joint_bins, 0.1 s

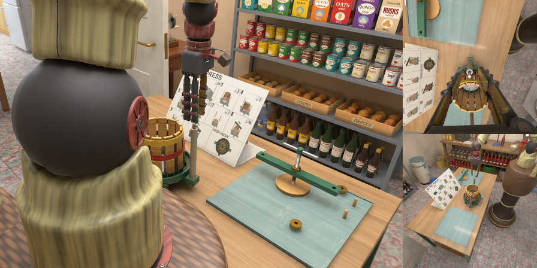R joints -24 19 28 94 0 38 -71, 543 228 283, 1 0 -100, -100 -8 -1, 42. Torso joints 396. Base. Camera -144 -268 678, 72 50 -48, 59 -81 4

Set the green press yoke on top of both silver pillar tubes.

134 129 127 125 128 130 124 96 128 128 128 128
